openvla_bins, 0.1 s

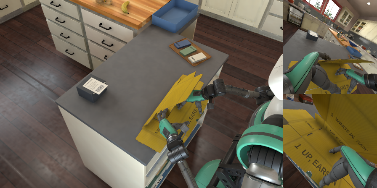R 256 80 1239, 1 65 76, -94 -26 24, 96, tips 15 -10 124, 24 103 125, 7 111 125, -10 40 66, -21 39 59. L 154 103 1059, 51 -34 79, 83 43 -36, 96, tips 15 12 123, 24 -98 126, 6 -107 125, -10 -40 66, -21 -39 60. Base. Camera 1871, 0 -65 -76

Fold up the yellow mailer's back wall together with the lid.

129 128 128 128 128 128 255 128 128 128 128 128 128 128 128 128 128 128 128 128 128 128 129 129 128 128 128 128 255 128 128 128 127 128 129 128 128 128 128 128 128 128 128 128 128 128 128
